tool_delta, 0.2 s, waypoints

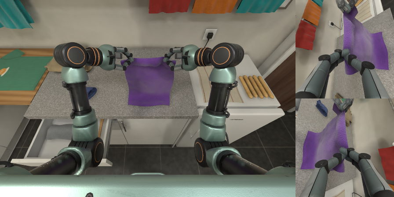R 84 375 450, -61 54 58, 0 -73 68, 0, tips 0 -4 145, 12 -5 143, -12 7 147. L -78 374 451, 62 53 58, 0 74 -67, 0, tips 0 5 146, 12 3 144, -12 -7 148. Base. Head 0 56. Camera 829, 0 83 55, 100 0 0

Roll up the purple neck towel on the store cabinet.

R485496519499499500500t500528480i500486490m500474485 L484504519501499500501t500469479i500517489m500530483 B500500500 E500498
